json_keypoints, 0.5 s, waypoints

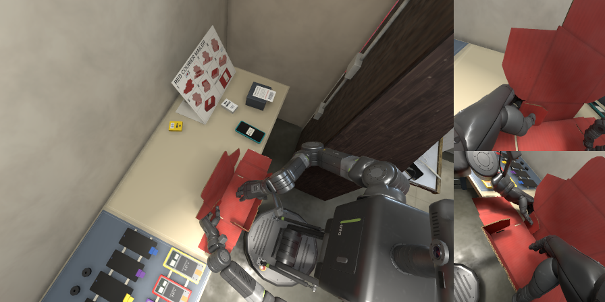R 354 -69 942, -14 -1 -99, 91 40 -13, 96, tips 15 -11 123, 21 100 126, 4 105 125, -13 105 122, -28 100 105. L 490 28 903, -2 -87 -49, -100 3 0, 2, tips 16 -42 121, 21 -60 124, 4 -58 124, -12 -58 120, -28 -60 109. Base. Camera 411 136 1873, 14 -36 -92, -91 -40 2
{"right": {"points": [370.8, -67.7, 1060.7, 301.7, -92.2, 949.4, 407.0, -46.0, 934.2], "thumb": [15.3, -10.6, 123.3], "index": [20.7, 99.6, 126.1], "middle": [4.2, 104.8, 125.2], "ring": [-12.6, 104.8, 121.6], "little": [-27.7, 100.1, 104.5]}, "left": {"points": [492.4, 132.8, 962.4, 478.8, 28.7, 903.3, 500.4, 28.1, 903.4], "thumb": [16.0, -42.3, 121.5], "index": [21.4, -59.8, 124.3], "middle": [4.1, -58.0, 124.2], "ring": [-12.5, -57.6, 120.2], "little": [-27.9, -59.6, 109.2]}, "base": [0.0, 0.0, 0.000]}

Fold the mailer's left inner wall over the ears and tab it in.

{"right": {"points": [346.5, -60.2, 998.1, 292.0, -60.3, 876.6, 406.6, -47.0, 880.0], "thumb": [15.3, -10.0, 123.2], "index": [21.1, 103.6, 124.8], "middle": [4.2, 104.6, 125.2], "ring": [-12.6, 105.0, 121.6], "little": [-28.5, 103.3, 102.5]}, "left": {"points": [492.1, 132.8, 962.5, 479.0, 29.1, 902.6, 499.0, 28.5, 902.7], "thumb": [12.4, -47.0, 119.6], "index": [20.3, -50.1, 120.5], "middle": [4.5, -49.2, 119.8], "ring": [-12.4, -57.4, 120.1], "little": [-27.8, -59.9, 109.2]}, "base": [0.1, 0.2, 0.000]}
